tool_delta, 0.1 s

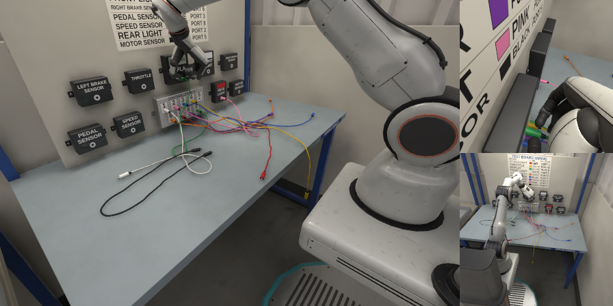R -197 214 936, -40 91 13, 71 22 67, 8, tips 24 45 155, 25 88 157, 9 62 102, -14 57 90, -30 54 80. Base. Camera 422, -1 52 86, 100 2 0

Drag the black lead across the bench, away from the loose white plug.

R495498484t500500500i500500500m500500503r500500502l501500502
